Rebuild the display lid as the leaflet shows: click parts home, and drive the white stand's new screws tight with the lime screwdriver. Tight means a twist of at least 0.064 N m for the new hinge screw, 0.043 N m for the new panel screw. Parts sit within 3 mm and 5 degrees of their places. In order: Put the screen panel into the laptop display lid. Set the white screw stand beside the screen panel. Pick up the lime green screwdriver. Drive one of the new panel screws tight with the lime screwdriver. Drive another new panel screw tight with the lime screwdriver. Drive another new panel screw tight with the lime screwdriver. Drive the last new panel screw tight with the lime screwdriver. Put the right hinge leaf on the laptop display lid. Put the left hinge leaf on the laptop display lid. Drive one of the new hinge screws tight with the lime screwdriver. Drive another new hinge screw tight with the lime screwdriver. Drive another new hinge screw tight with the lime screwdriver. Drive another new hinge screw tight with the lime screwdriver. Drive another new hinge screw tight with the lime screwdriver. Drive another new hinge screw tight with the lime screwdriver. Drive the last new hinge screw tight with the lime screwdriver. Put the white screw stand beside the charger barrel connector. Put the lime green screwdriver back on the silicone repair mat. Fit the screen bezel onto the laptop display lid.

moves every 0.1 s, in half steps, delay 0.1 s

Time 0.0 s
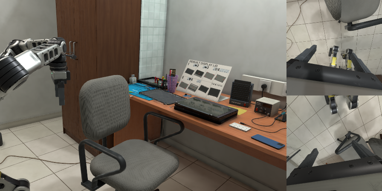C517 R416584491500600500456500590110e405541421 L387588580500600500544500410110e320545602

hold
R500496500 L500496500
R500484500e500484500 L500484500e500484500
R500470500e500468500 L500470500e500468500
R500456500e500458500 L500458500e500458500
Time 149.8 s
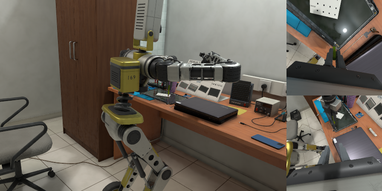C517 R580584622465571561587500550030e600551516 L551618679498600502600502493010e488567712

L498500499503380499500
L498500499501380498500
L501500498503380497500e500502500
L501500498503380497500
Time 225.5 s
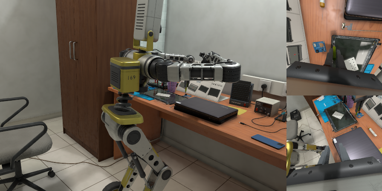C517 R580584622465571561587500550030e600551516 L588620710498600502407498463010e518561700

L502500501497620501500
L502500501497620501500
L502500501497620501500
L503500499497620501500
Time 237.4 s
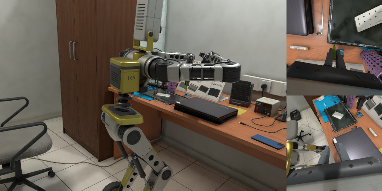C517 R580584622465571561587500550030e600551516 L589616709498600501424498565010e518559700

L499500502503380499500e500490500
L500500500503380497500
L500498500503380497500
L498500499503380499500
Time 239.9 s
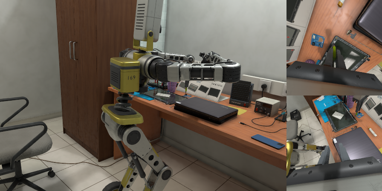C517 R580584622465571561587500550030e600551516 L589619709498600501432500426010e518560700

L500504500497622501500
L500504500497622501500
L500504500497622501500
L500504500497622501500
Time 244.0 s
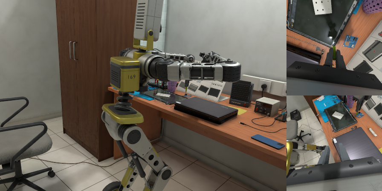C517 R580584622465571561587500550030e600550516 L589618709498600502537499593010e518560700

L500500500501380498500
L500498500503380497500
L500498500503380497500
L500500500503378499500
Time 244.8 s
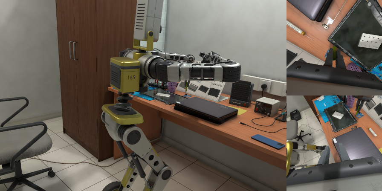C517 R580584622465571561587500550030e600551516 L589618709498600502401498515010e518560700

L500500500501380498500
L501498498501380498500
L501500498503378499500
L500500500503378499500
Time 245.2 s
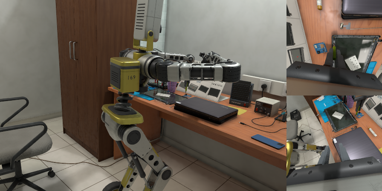C517 R580584622465571561587500550030e600551516 L589618709498600502427500432010e518560700

L500502500503388499500
L500506500503430499500
L500508500501474498500
hold
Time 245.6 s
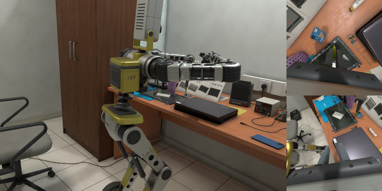C517 R580584622465571561587500550030e600551516 L589619709498600502483502401010e518561700

L499504502500508500500
L500504500499550502500
L500504500499596502500
L499504502497618501500
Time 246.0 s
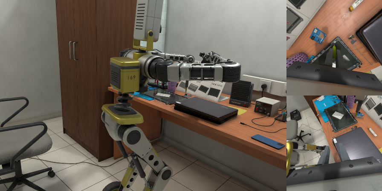C517 R580584622465571561587500550030e600551516 L589619709498600502460501408010e518561700

L499504502497622503500
L500504500499622504500
L500504500499622502500
L499504502497622501500
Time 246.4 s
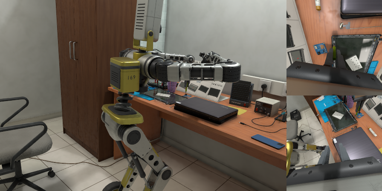C517 R580584622465571561587500550030e600551516 L589619709498600502404499474010e518561700

L499504502497622503500
L500504500497622503500
L500504500497622501500
L500504500497622501500
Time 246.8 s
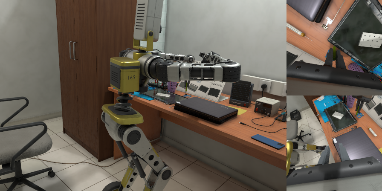C517 R580584622465571561587500550030e600551516 L589619709498600502419497559010e518561700

L500504500497622501500
L500504500497624501500
L500504500497624503500e501496498
L500504500497622503500
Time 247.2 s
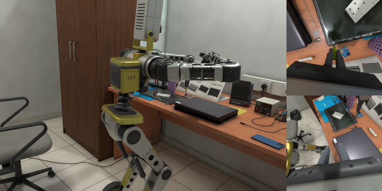C517 R580584622465571561587500550030e600550516 L589619709498600502497498600010e518561700

L500504500497622501500
L498504499497620501500
L500504500497620503500
L500504500499622504500
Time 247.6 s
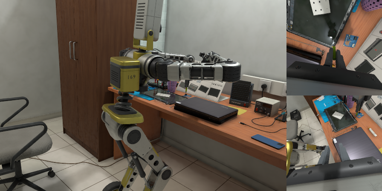C517 R580584622465571561587500550030e600550516 L589619709499600502576500565010e518560700

L499504497499622504500
L498504499497622501500
L498504499497620503500
L500504500497620503500
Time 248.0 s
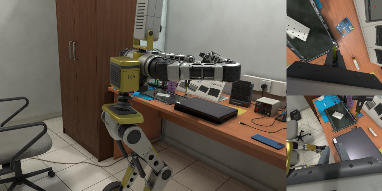C517 R580584622465571561587500550030e600550516 L589619709499600502598502480010e518560700

L500504500497622503500
L498504499497622503500
L498504499499612504500
L498504499499570502500
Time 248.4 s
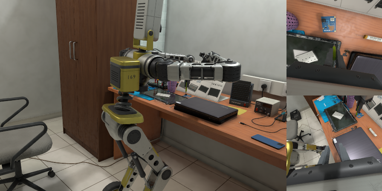C517 R580584622465571561587500550030e600550516 L589619709498600502546502411010e518560700

L499504502499526502500
hold
hold
L498504499500500500500
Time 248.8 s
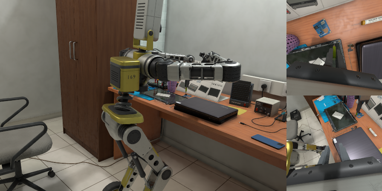C517 R580584622465571561587500550030e600550516 L589619709498600502526502404010e518560700

hold
hold
L500498500
L500494500500490500500
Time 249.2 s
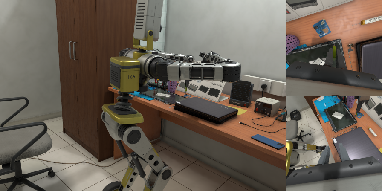C517 R580584622465571561587500550030e600550516 L589619709498600502526502403010e518560700

L500494500500450500500
L500496500503406499500
L500498500503384499500
L500500500503380497500
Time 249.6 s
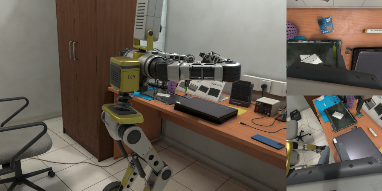C517 R580584622465571561587500550030e600550516 L589618709498600502567503426010e518560700

L500500500503378497500
L500500500503378499500
L502500501501380498500e503492499
L502500501503380497500
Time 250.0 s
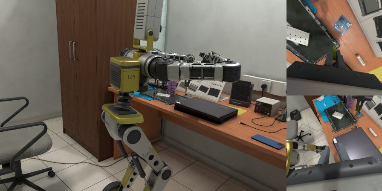C517 R580584622465571561587500550030e600551516 L589618709497600502600502507010e519560700

L500498500503380497500
L500498500503380497500
L499500502503378499500
L500502500501378498500
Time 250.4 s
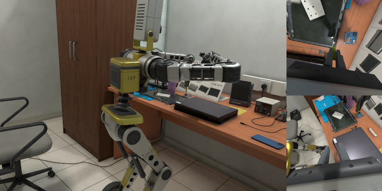C517 R580584622465571561587500550030e600551516 L589618709498600502557499582010e519559700

L500502500501380496500
L500500500503380497500
L500498500503380499500
L498500499503380499500
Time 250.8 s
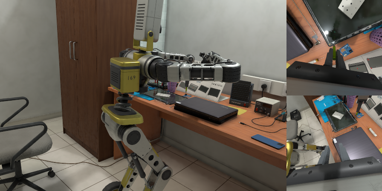C517 R580584622465571561587500550030e600551516 L589618709498600502471498596010e518559700

L498500499503380499500
L500500500503378499500
L500500500503378499500
L500500500503380499500
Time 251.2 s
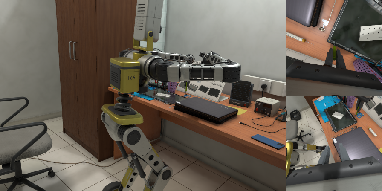C517 R580584622465571561587500550030e600551516 L589618709498600502407498536010e518560700

L500500500503380497500
L500500500503380497500
L498500499503380499500
L498500499503380499500
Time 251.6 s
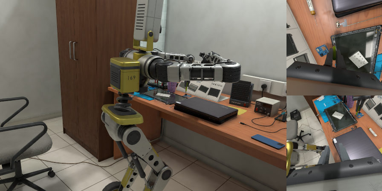C517 R580584622465571561587500550030e600551516 L589618709498600502413500450010e518560700

L500502500503378499500
L500502500501386498500
L500504500501430498500
L500506500501474498500
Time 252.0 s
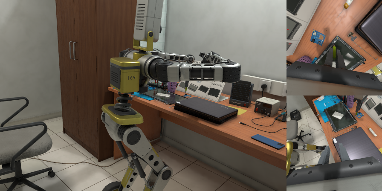C517 R580584622465571561587500550030e600551516 L589619709498600501479501402010e518560700

L500506500
L500504500500508500500
L500504500499552502500
L500504500499596502500
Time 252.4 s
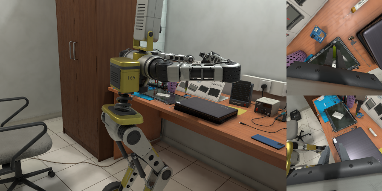C517 R580584622465571561587500550030e600551516 L589619709498600502478501403010e518561700

L500504500497618501500
L500504500497622503500
L500504500497622503500
L500504500497622503500
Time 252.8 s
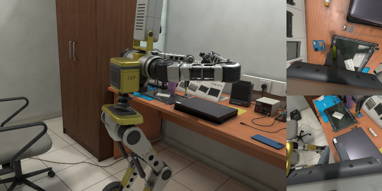C517 R580584622465571561587500550030e600551516 L589619709498600502412499453010e518561700

L500504500497622503500
L500504500497624501500
L500504500497624501500
L500504500497622503500
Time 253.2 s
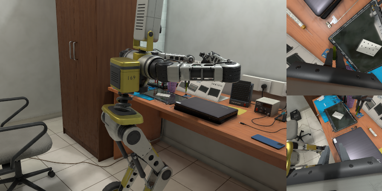C517 R580584622465571561587500550030e600551516 L589619709498600502408498540010e518561700

L500504500497622503500
L500504500497624503500
L498504499497624503500
L498504499497622503500
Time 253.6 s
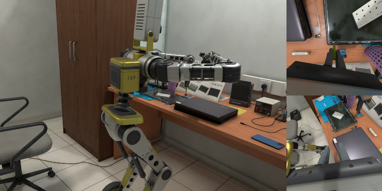C517 R580584622465571561587500550030e600551516 L589619710498600502474498597010e518561700

L498504499497622503500
L500504500497622503500e501496498
L498504499497622503500
L498504499497622503500
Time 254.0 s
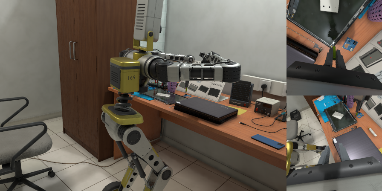C517 R580584622465571561587500550030e600550516 L589619709498600502560500580010e518560700

L498504499497622501500
L500504500497622503500
L500504500497622503500
L498504499499620504500
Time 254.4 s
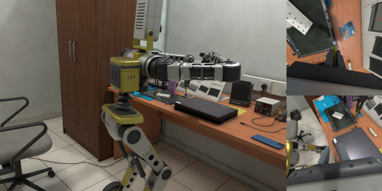C517 R580584622465571561587500550030e600550516 L589619709498600502600502503010e518560700

L498504499497620503500
L498504499497622503500
L498504499497622503500
L498504499499612504500
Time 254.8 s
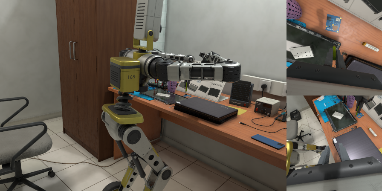C517 R580584622465571561587500550030e600550516 L589619709499600502564502423010e518560700

L498504499499570502500
L498504499499526502500
hold
hold
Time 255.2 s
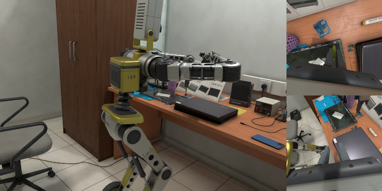C517 R580584622465571561587500550030e600550516 L589619709499600502527502404010e518560700

L500498500
L500494500500492500500
L500494500500450500500
L500496500501406498500
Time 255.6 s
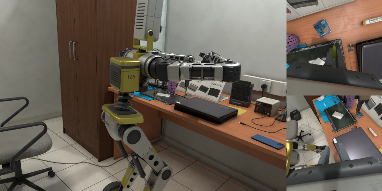C517 R580584622465571561587500550030e600550516 L589619709498600502533502406010e518560700

L500498500503384499500
L500500500503380499500
L500500500503380497500
L500500500503380497500
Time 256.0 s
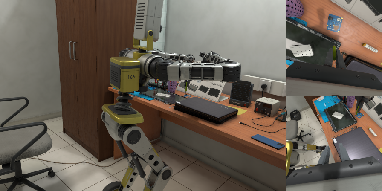C517 R580584622465571561587500550030e600550516 L589618709498600502593503463010e518560700

L500500500503380497500
L502500501503378499500e505494498
L502500501503378499500
L500498500503380497500
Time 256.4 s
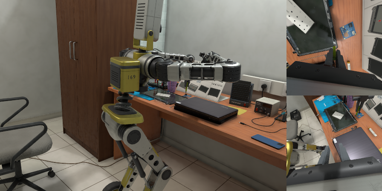C517 R580584622465571561587500550030e600551516 L589619709498600502587501550010e519560699

L498500499503380497500
L499500502501380496500
L499500502501380498500
L500500500503378499500
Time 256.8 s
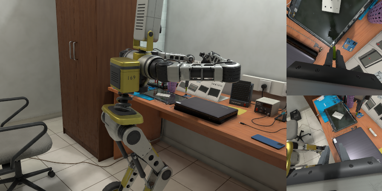C517 R580584622465571561587500550030e600551516 L589618709498600502515499599010e518560700

L501500498503378499500
L500500500503380499500
L499500502503380499500
L500500500503380497500
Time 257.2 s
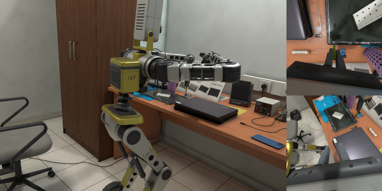C517 R580584622465571561587500550030e600551516 L589618709498600501432498573010e518560700

L498500499503380497500
L498500499503380499500
L500500500503380499500
L501500498503378499500
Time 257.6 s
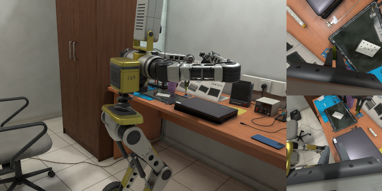C517 R580584622465571561587500550030e600551516 L589618709498600502400498493010e518560700

L501500498503378499500e501492498
L500500500503380497500
L500500500503380497500
L500504500501388498500
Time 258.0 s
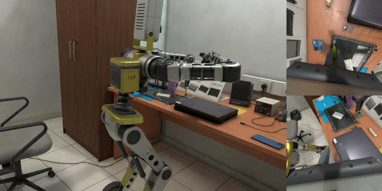C517 R580584622465571561587500550030e600551516 L589618709498600502444501417010e518559700

L500504500501430498500
L500506500500474500500
L499506502
L500504500500508500500
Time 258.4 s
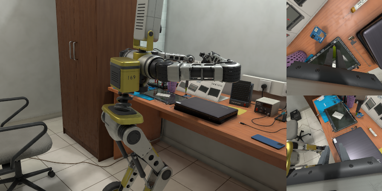C517 R580584622465571561587500550030e600551516 L589619709498600502484501401010e518560700

L500504500500550500500
L500504500497596501500
L500504500497618503500
L500504500497622501500
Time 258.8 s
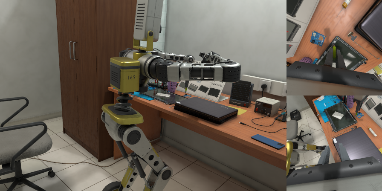C517 R580584622465571561587500550030e600551516 L589619709498600502441500419010e518560700

L500504500497622501500
L500504500497622503500
L500504500497622503500
L500504500497622503500
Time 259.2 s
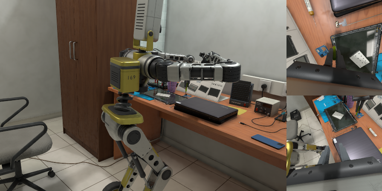C517 R580584622465571561587500550030e600551516 L589619709498600502400498496010e518560700

L500504500497622501500
L500504500497624501500
L500504500497624503500
L500504500497622503500
